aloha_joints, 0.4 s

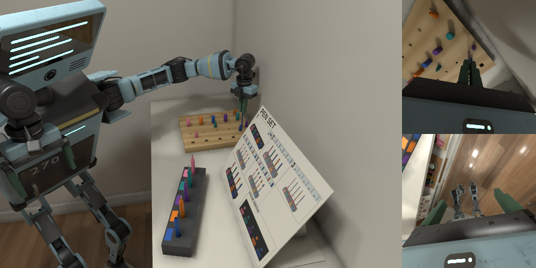R joints 150 34 -80 121 -56 99 -88, 347 -115 1065, 0 0 -100, 0 -100 0, 110. L joints 134 85 -91 72 -92 100 -111, 421 680 924, 0 0 -100, 99 -13 0, 4. Torso joints 334. Base. Camera 952 -259 1489, -54 65 -54, 79 62 -4
[2.339, 1.483, -1.594, 1.250, -1.609, 1.752, -1.942, 0.04, 2.624, 0.602, -1.394, 2.113, -0.979, 1.728, -1.544, 1.00, 0.334, 0.000, 0.000, 0.000]

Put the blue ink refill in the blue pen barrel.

[2.363, 1.471, -1.565, 1.235, -1.625, 1.803, -1.948, 0.00, 2.624, 0.602, -1.394, 2.114, -0.979, 1.728, -1.544, 1.00, 0.334, 0.000, 0.000, 0.000]
